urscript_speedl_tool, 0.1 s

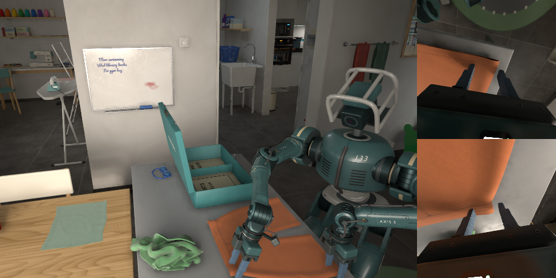R 89 745 759, -34 94 -9, 24 -1 -97, 52. L 413 752 759, 0 100 -1, 25 -1 -97, 52. Base. Camera 1550, 0 36 93, 100 0 0

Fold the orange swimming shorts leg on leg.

speedl(in_tool([0.005, -0.005, 0.010, 0.00, 0.00, 0.00]), a=5) # right
rq_move(135) # right
speedl(in_tool([0.001, 0.000, 0.012, 0.00, 0.00, 0.00]), a=5) # left
rq_move(135) # left
set_base([0.000, 0.000, 0.00])
